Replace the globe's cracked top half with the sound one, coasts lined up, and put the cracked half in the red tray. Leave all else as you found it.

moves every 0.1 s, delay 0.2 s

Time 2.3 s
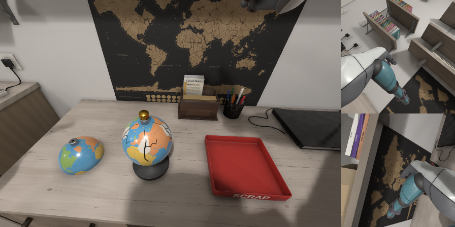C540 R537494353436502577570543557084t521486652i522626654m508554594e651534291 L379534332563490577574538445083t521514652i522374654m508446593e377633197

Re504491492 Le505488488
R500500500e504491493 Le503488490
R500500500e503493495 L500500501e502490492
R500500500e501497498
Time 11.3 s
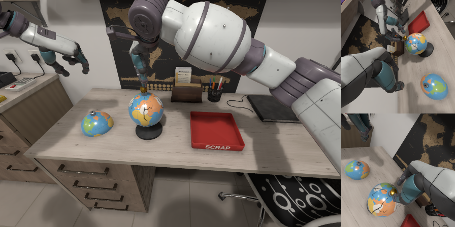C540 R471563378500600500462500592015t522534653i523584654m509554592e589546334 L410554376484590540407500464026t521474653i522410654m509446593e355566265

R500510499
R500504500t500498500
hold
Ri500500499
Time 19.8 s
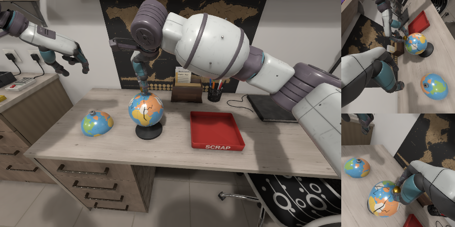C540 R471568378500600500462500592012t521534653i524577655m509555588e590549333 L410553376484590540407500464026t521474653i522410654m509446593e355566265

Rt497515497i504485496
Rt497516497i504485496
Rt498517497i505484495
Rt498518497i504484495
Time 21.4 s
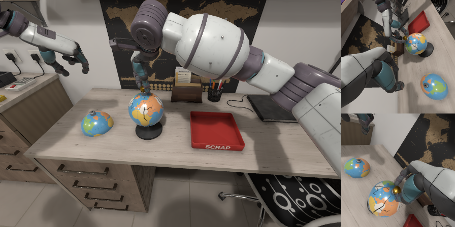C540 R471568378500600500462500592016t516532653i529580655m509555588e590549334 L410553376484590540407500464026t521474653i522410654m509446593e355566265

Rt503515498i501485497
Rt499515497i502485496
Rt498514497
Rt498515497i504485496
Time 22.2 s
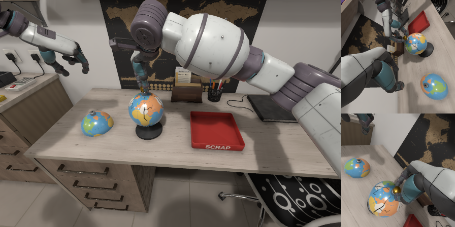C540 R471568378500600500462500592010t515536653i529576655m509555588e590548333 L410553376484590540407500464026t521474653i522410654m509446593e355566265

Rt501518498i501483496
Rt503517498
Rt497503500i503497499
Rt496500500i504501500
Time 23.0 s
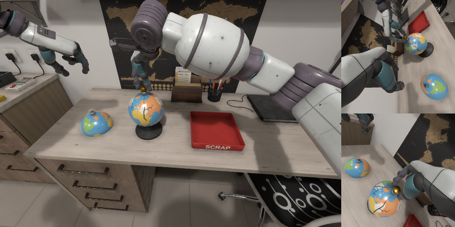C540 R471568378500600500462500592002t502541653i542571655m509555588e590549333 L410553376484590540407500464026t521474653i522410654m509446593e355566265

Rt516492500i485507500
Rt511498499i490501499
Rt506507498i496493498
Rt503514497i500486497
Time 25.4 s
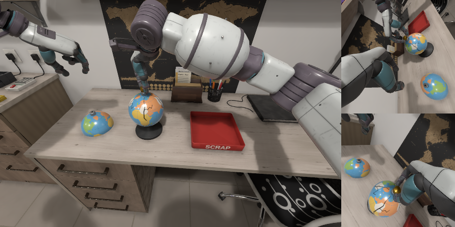C540 R471568378500600500462500592017t520531653i525581655m509555588e590549333 L410553376484590540407500464026t521474653i522410654m509446593e355566265

Rt499514497i502485496
Rt498514497i503486496
Rt498514497i504485496
Rt497515497i504485496
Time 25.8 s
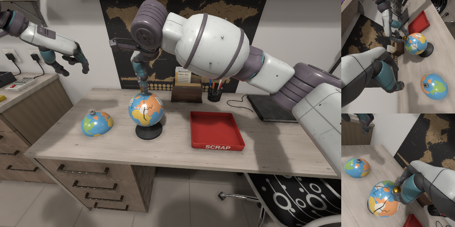C540 R471568378500600500461500592011t520535653i524577655m509555588e590549333 L410553376484590540407500464026t521474653i522410654m509446593e355566265

Rt497517497i504484496
Rt497518497i504484495
Rt499519497i503483495
Rt501518498i501483496
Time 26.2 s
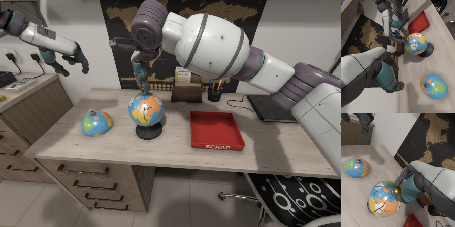C540 R470568378500600500462500592009t513536653i531575655m509555588e590549334 L410553376484590540407500464026t521474653i522410654m509446593e355566265

Rt503517498i499484496
Rt497502500i503498500
Rt496499500i505501499
Rt496498500i504503500
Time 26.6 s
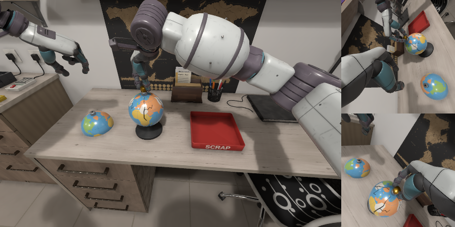C540 R470568378500600500462500592000t506542653i539569655m509555588e590548334 L410553376484590540407500464026t521474653i522410654m509446593e355566265

Rt501495500i499506500
Rt509491500i492509500
Rt515490500i485509500
Rt515493500i485506500
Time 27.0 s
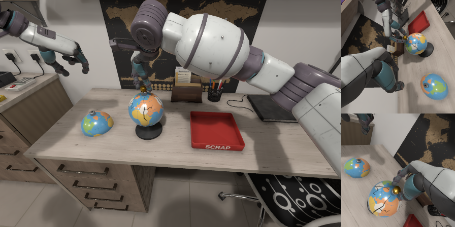C540 R471568378500600500462500592006t504538653i541574655m509555588e590549333 L410553376484590540407500464026t521474653i522410654m509446593e355566265

Rt510500499i491499499
Rt505509498i497491498
Rt503515497i501485497
Rt499515498i502485497
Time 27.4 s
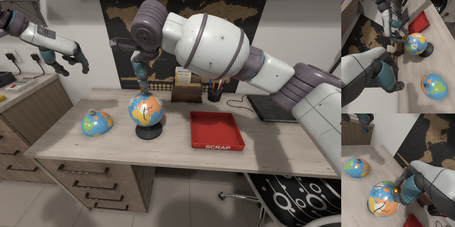C540 R471568378500600500462500592015t521532653i525579654m509555588e590549333 L410553376484590540407500464026t521474653i522410654m509446593e355566265

hold
Rt498514497i503486496
Rt497515496i504485495
Rt497516496i505484495
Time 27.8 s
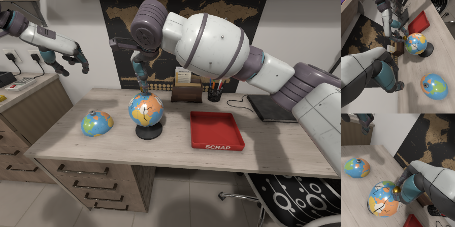C540 R471568378500600500462500592011t519535653i525577655m509555588e590548334 L410553376484590540407500464026t521474653i522410654m509446593e355566265

Rt498517497i505484495
Rt499518498i504484496
Rt500518498i501483496
Rt502518498i499484496
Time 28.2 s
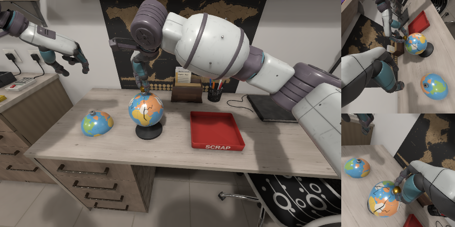C540 R470568378500600500462500592007t512537653i533574655m509555588e590549334 L410553376484590540407500464026t521474653i522410654m509446593e355566265

Rt496503500i502497500
Rt496500500i503500500
Rt496499500i504502500
Rt499497500i502504500
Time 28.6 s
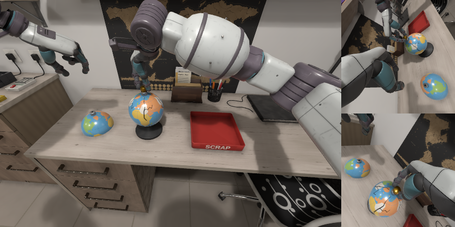C540 R470568378500600500462500592001t505541653i539570655m509555588e590548334 L410553376484590540407500464026t521474653i522410654m509446593e355566265

Rt505493500i495507500
Rt513490500i488509500
Rt516491500i484508500
Rt513496499i489503499
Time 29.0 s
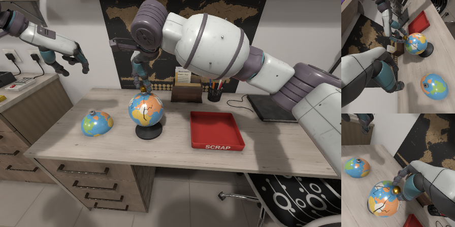C540 R471568378500600500462500592008t506537653i538575655m509555588e590549333 L410553376484590540407500464026t521474653i522410654m509446593e355566265

Rt507505498i495494498
Rt503513498i499487497
Rt502515498i501485497
Rt499514498i502486497
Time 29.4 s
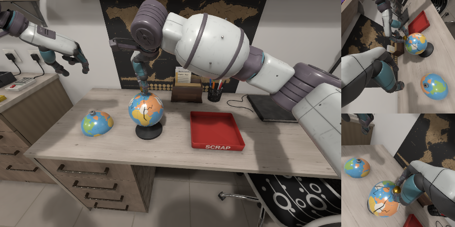C540 R471568378500600500462500592013t521533652i525578654m509555588e590549333 L410553376484590540407500464026t521474653i522410654m509446593e355566265

Rt498514497i503486496
Rt497515497i504485496
Rt497516497i505485496
Rt497517497i505484495
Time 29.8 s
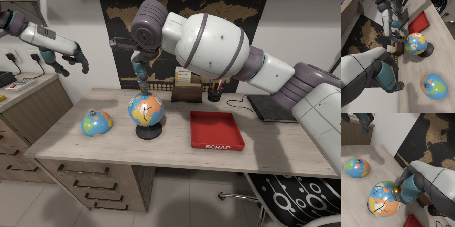C540 R470568378500600500462500592011t519535653i525577655m509555588e590548334 L410553376484590540407500464026t521474653i522410654m509446593e355566265

Rt498518497i503484495
Rt500518497i502483495
Rt501518498i500483496
hold
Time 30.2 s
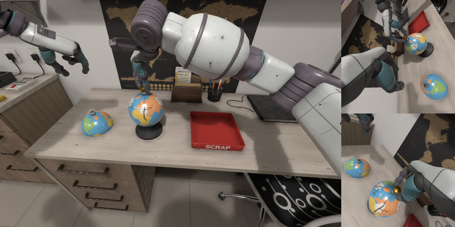C540 R470568378500600500462500592006t510538653i534573655m509555588e590548334 L410553376484590540407500464026t521474653i522410654m509446593e355566265

Rt497502500i503499500
Rt496499500i505502500
Rt497497500i504503500
Rt502494500i498506500
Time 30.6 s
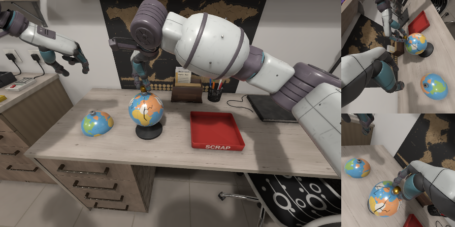C540 R470568378500600500462500592000t504541653i540569655m509555588e590548334 L410553376484590540407500464026t521474653i522410654m509446593e355566265

Rt510491500i490509500
Rt516491500i485509500
Rt514494500i486505500
Rt509501499i492498499
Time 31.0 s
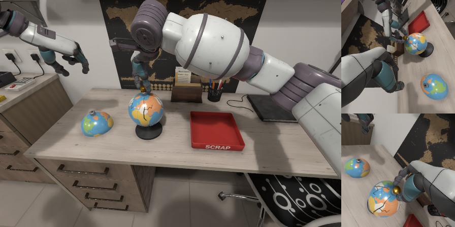C540 R471568378500600500462500592012t510534653i535578655m509555588e590549333 L410553376484590540407500464026t521474653i522410654m509446593e355566265

Rt505510498i498489498
Rt503515497i501485496
Rt499515497i502485496
Rt498514497
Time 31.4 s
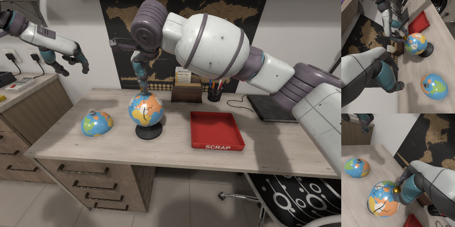C540 R471568378500600500462500592012t521534653i524577655m509555588e590549333 L410553376484590540407500464026t521474653i522410654m509446593e355566265

Rt498515497i504485496
Rt498515497i505485496
Rt497516497i505484496
Rt498517497i504484495
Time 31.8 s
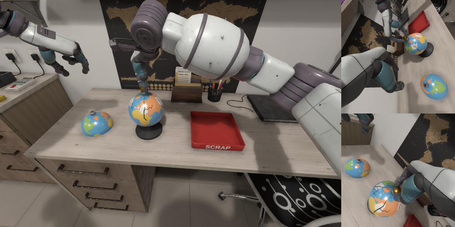C540 R471568378500600500462500592011t517535653i527576655m509555588e590549333 L410553376484590540407500464026t521474653i522410654m509446593e355566265

Rt499518497i503484495
Rt501518498i501484496
Rt503517498i499484496
Rt497503500i503498500
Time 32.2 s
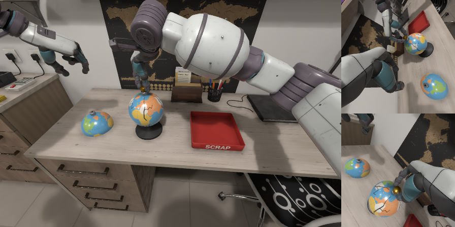C540 R471568378500600500462500592004t509539653i536572655m509555588e590549334 L410553376484590540407500464026t521474653i522410654m509446593e355566265

Rt496500500i504501500
Rt496498500i504502500
Rt500496500i500505500
Rt507492500i493508500
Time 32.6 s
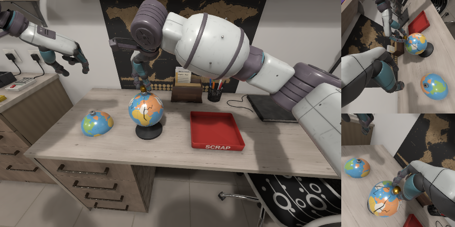C540 R471568378500600500462500592001t503541653i541570655m509555588e590548333 L410553376484590540407500464026t521474653i522410654m509446593e355566265

Rt514490500i486509500
Rt516492500i485507500
Rt511498499i490501499
Rt506507499i496493498
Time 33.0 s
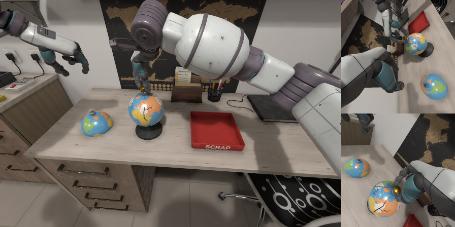C540 R471568378500600500462500592015t513532653i531579655m509555588e590549333 L410553376484590540407500464026t521474653i522410654m509446593e355566265

Rt503514498i500486497
Rt502515498i501485497
Rt498514497i502486496
Ri503485496
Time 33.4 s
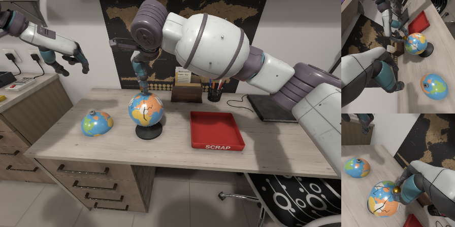C540 R471568378500600500462500592012t521534653i524577655m509555588e590549333 L410553376484590540407500464026t521474653i522410654m509446593e355566265

Rt497515497i505485496
Rt497516497i505485496
Rt497517497i505484495
Rt498518497i503483495
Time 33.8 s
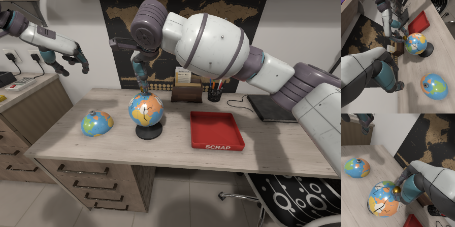C540 R470568378500600500462500592011t517535653i528576655m509555588e590548333 L410553376484590540407500464026t521474653i522410654m509446593e355566265

Rt500518498i502483496
Rt502518498i499484496
Ri497485496
Rt496501500i503500500
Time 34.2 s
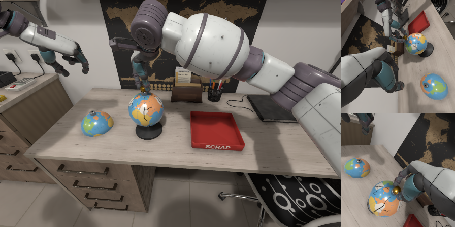C540 R470568378500600500462500592002t508540653i537570655m509555588e590548334 L410553376484590540407500464026t521474653i522410654m509446593e355566265

Rt495498500i505502500
Rt498497500i503504500
Rt504493500i497507500
Rt512490500i489509500
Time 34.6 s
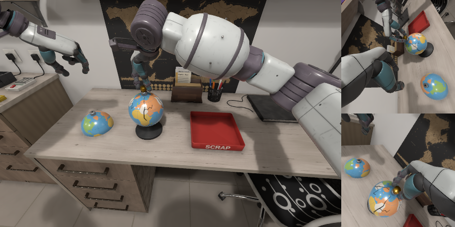C540 R471568378500600500462500592002t502541653i542570655m509555588e590548333 L410553376484590540407500464026t521474653i522410654m509446593e355566265

Rt516491500i485508500
Rt513495499i487504499
Rt508503499i493496499
Rt504512498i498489498
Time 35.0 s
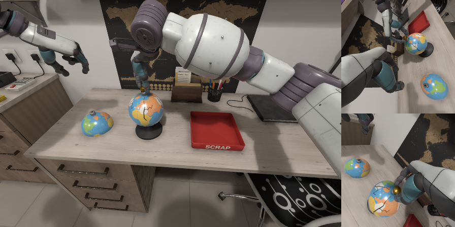C540 R471568378500600500462500592016t517531653i529580655m509555588e590549334 L410553376484590540407500464026t521474653i522410654m509446593e355566265

Rt503516498i501485497
Rt499514497i502485496
Rt498514497i503486496
Rt497514497i504485496
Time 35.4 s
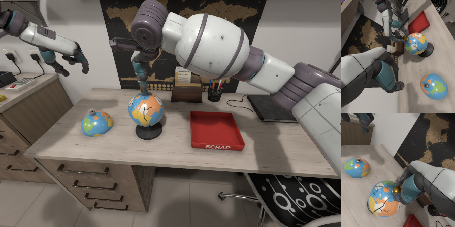C540 R471568378500600500461500592011t521534653i524577655m509555588e590549333 L410553376484590540407500464026t521474653i522410654m509446593e355566265

Rt497515497i505485496
Rt497517497i505484495
Rt498518497i504484495
Rt499518497i502483495
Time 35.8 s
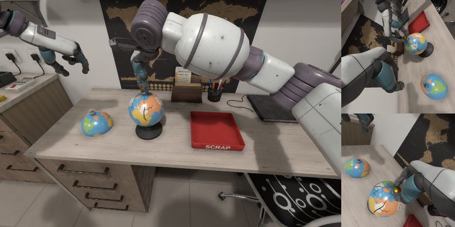C540 R471568378500600500462500592010t516535653i529576655m509555588e590549333 L410553376484590540407500464026t521474653i522410654m509446593e355566265

Rt501518498i500483496
Rt503517498i498484496
Rt497502500i503498500
Rt495499500i504501500
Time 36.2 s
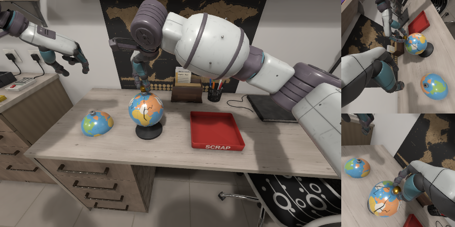C540 R470568378500600500462500592001t507541653i538570655m509555588e590548334 L410553376484590540407500464026t521474653i522410654m509446593e355566265

Rt496498500i504503500
Rt501495500i499506500
Rt509491500i492509500
Rt516490500i486509500
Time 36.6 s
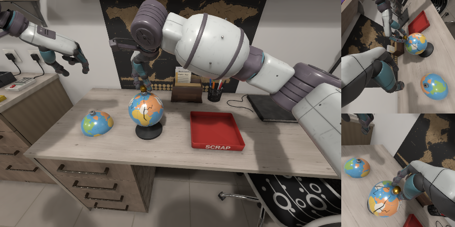C540 R471568378500600500462500592003t502540653i542571655m509555588e590549333 L410553376484590540407500464026t521474653i522410654m509446593e355566265

Rt516493500i486506500
Rt510500499i491499499
Rt505509499i497491498
Rt502515498i500485497
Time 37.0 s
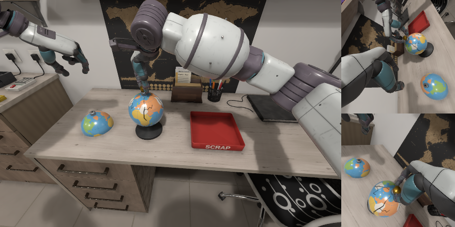C540 R471568378500600500462500592017t519531653i526581655m509555588e590549333 L410553376484590540407500464026t521474653i522410654m509446593e355566265

Rt499515497i502485496
Rt498514497
Rt498514497i503486496
Rt498515497i504485496
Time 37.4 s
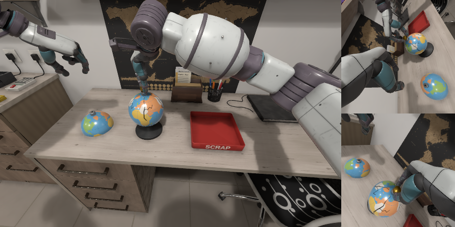C540 R471568378500600500462500592011t520535653i525577655m509555588e590548333 L410553376484590540407500464026t521474653i522410654m509446593e355566265

Rt497516497i505485496
Rt497517497i504484495
Rt498518497i503483495
Rt500518497i501483495
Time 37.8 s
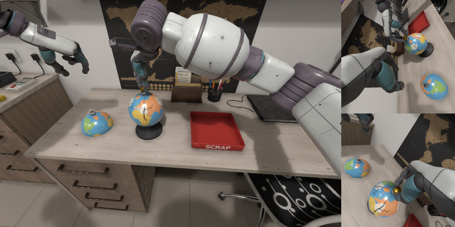C540 R470568378500600500462500592009t514536653i531575655m509555588e590549334 L410553376484590540407500464026t521474653i522410654m509446593e355566265

Rt502518498i500484496
Rt505513499i498488497
Rt503508500i499493498
Rt497501500i502500499
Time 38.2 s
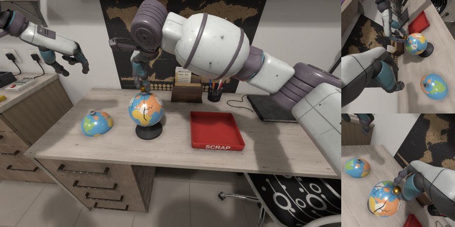C540 R470568378500600500462500592000t506541653i538569655m509555588e590548334 L410553376484590540407500464026t521474653i522410654m509446593e355566265

Rt495499500i504502500
Rt498496499i501505500
Rt506492499i494509500
Rt514490500i487509500
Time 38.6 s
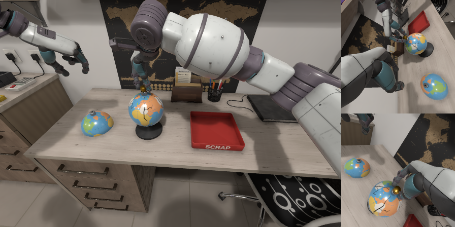C540 R471568378500600500462500592002t503541653i542571655m509555588e590548333 L410553376484590540407500464026t521474653i522410654m509446593e355566265

Rt516492500i485507500
Rt498502500i501500500
Rt502501500i497503500m500500504
Rt505500500i495504500m500499505
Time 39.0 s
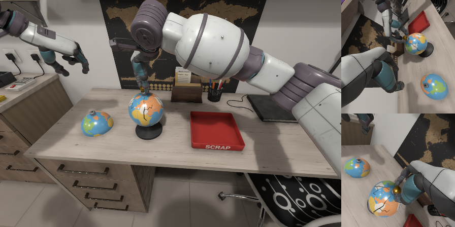C540 R471568378500600500462500592017t517531653i528581655m509555588e590549333 L410553376484590540407500464026t521474653i522410654m509446593e355566265

hold
Rt505503500i496500500
Rt502506500i499495500
Rt501503500
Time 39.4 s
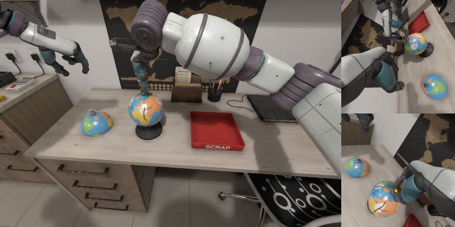C540 R471568378500600500462500592017t520532653i524584655m509554593e590549333 L410553376484590540407500464026t521474653i522410654m509446593e355566265

Rt500500499i500494500
Ri500494500
Rt500504499i500498499
Rt501509499i501495498m500500498
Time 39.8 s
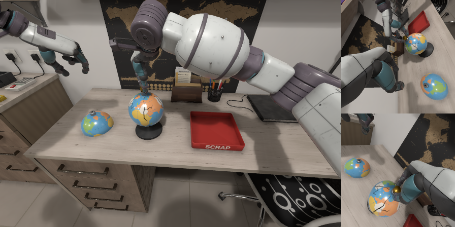C540 R471568378500600500462500592013t521533653i523579655m509554593e590549333 L410553376484590540407500464026t521474653i522410654m509446593e355566265

Rt501514498i501491497m500499496
Rt502514497i502489497
Rt501513497m500500496
Rm500500496
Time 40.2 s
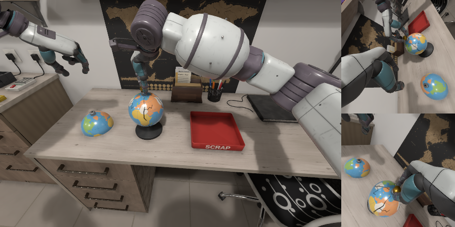C540 R471568378500600500462500592010t521535653i523578655m509553590e590549334 L410553376484590540407500464026t521474653i522410654m509446593e355566265

Rm500500496
Rm500500496
hold
Rm500500496
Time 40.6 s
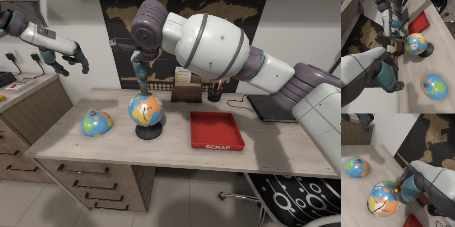C540 R471568378500600500462500592010t521535653i524578655m509553585e590549333 L410553376484590540407500464026t521474653i522410654m509446593e355566265

hold
hold
Rm500501498
hold
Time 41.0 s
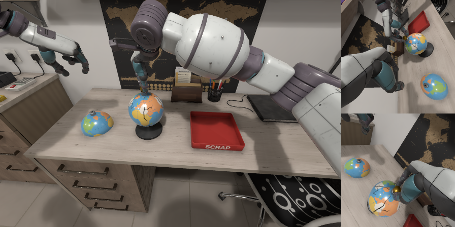C540 R471568378500600500462500592010t521535653i524578655m509554581e590549333 L410553376484590540407500464026t521474653i522410654m509446593e355566265

hold
Rm500501499
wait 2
Rt501510498i501491498m500500501
Rt500498500i500502500m500499503
Rt500495500i501505500m500499504
Ri500504500
Rt501498500i499503500m500500503
Rt502499500
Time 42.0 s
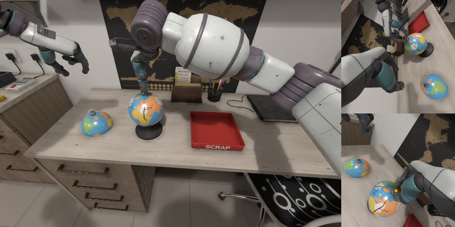C540 R471568378500600500462500592015t521533653i524580655m509554581e590549333 L410553376484590540407500464026t521474653i522410654m509446593e355566265

Rm500500502
Rt501504499i500496499m500500502
Rt501511498i501489498
Rt501516497i502484497
Rt497515497i502486497
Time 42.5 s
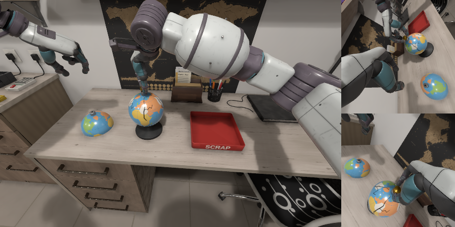C540 R471568378500600500462500592017t523531653i523582655m509554585e590549333 L410553376484590540407500464026t521474653i522410654m509446593e355566265

Ri502486497m500500501
Rt496515497i503486496
Rt497516497i505486496
Rt496517497i506485496
